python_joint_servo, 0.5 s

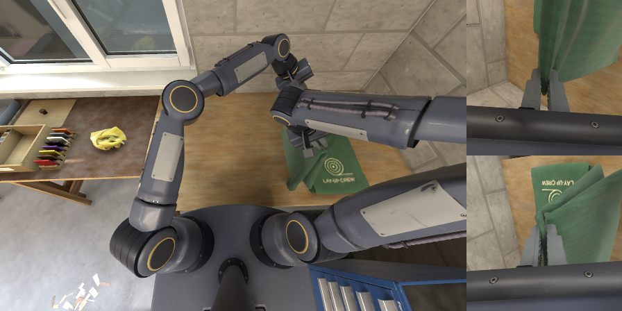R joints -4 7 22 124 -55 91 47, 314 -291 1138, -1 -67 -74, 0 74 -67, 6. L joints -25 73 45 39 -29 61 -133, 541 -294 1139, 0 -67 -74, 0 74 -67, 7. Torso joints 589. Base. Head -2 61. Camera 39 -4 1584, 48 -2 -88, -4 -100 0
right.servo_j([-0.061, 0.125, 0.384, 2.156, -0.955, 1.587, 0.828])
right.gripper.move(0.006)
left.servo_j([-0.440, 1.271, 0.786, 0.688, -0.499, 1.069, -2.316])
left.gripper.move(0.007)
torso.move(0.589)
base.move(0.000, 0.000, 0.000)
head.move(-0.042, 1.064)

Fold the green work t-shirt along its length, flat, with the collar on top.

right.servo_j([-0.058, 0.144, 0.379, 2.171, -0.966, 1.567, 0.854])
right.gripper.move(0.005)
left.servo_j([-0.427, 1.276, 0.785, 0.711, -0.501, 1.046, -2.321])
left.gripper.move(0.006)
base.move(0.000, 0.000, 0.001)
head.move(-0.044, 1.063)
